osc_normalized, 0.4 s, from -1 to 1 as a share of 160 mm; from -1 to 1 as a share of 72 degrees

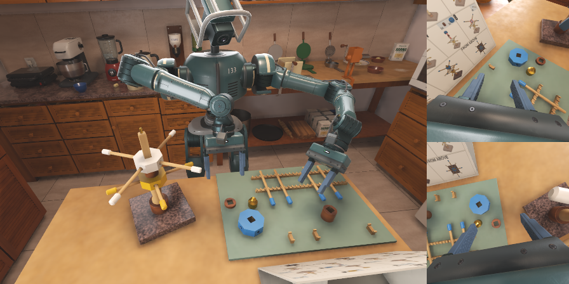R 535 -21 192, 32 0 -95, 5 -100 2, 94. L 580 240 157, 43 -58 -69, -87 -47 -14, 58. Base. Camera 1040 -88 655, -82 6 -56, 9 100 -3

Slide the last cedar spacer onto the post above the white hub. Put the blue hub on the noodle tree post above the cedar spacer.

[0.212, 0.335, -0.408, -0.005, -0.051, -0.214, -0.71, 0.017, 0.407, -0.250, -0.078, 0.039, 0.089, -0.05, 0.000, 0.000, 0.000]
